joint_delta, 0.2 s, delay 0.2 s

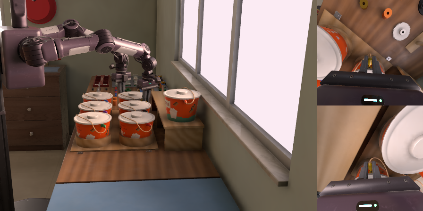R joints 100 7 -131 43 -64 42 30, 656 -142 121, -2 12 -99, -98 -20 0, 12. L joints 104 4 -126 59 -66 30 68, 610 77 119, 0 0 -100, 98 20 0, 12. Torso joints 704. Base. Camera -245 -1814 644, 49 83 -28, 86 -50 2

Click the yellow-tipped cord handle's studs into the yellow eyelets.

R502503506509498494504496 L499496499494499502499496 B500500500
